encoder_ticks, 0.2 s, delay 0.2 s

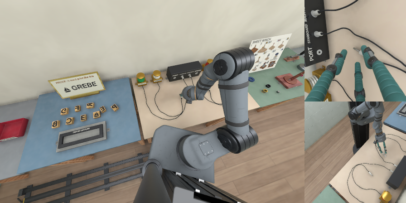R joints 56 -91 41 139 37 -38 -140, 509 36 66, 53 7 -85, -31 -91 -27, 45. Torso joints 799. Base. Camera 2 184 793, 45 11 -89, 24 -97 0
2684,1011,2517,3629,2470,1620,458,45,799,0,0,2048

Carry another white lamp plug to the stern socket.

2713,931,2524,3617,2570,1660,427,45,802,0,0,2048
